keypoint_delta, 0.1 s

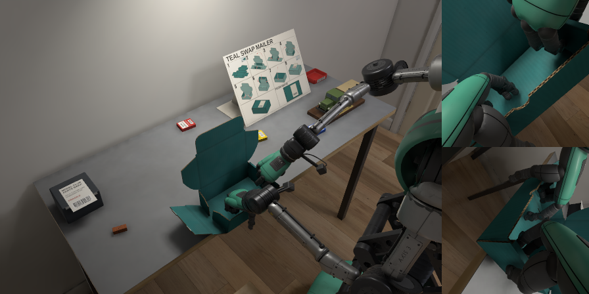R 151 880 839, -20 90 39, -75 12 -65, 4, tips 15 37 122, 23 57 124, 4 55 124, -10 43 57, -21 41 52. L 69 903 721, -3 100 2, 51 3 -86, 79, tips 15 0 125, 24 -93 126, 7 -93 125, -10 -41 66, -21 -39 60. Base. Camera 919, 0 65 76, 100 0 0

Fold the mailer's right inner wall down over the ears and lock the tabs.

R502499503492502493499500498t503525489i498491497m501485492r500500499l500500500 L500502500500499503505501495t500500500i500500500m501501500l500500499 B500500500
